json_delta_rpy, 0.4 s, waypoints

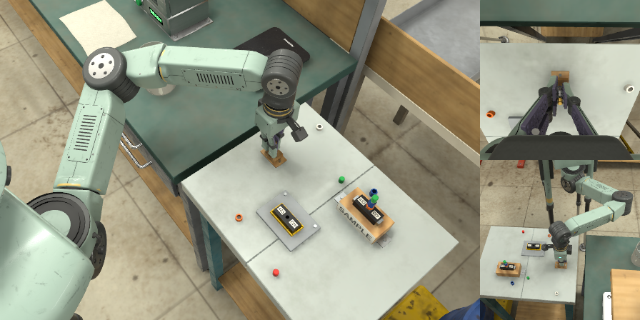R 689 -159 41, 1 0 -100, 96 -28 1, 8. Base. Camera 181 -420 884, 43 30 -85, 59 -81 1

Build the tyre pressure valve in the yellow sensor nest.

{"arm": {"position": {"x": -23.9, "y": -22.2, "z": 34.3}, "rotation": {"roll": 0.1, "pitch": 0.5, "yaw": 0.0}, "grip": 0.00}}
